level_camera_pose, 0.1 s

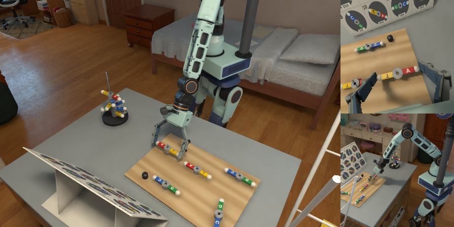R -29 754 705, -31 87 -39, -79 -1 61, 127. Base. Camera 1641, -1 63 78, 100 2 0
R493688426469587461421499561127 B500500500

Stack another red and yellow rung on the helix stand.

R491677428469587460420499560112
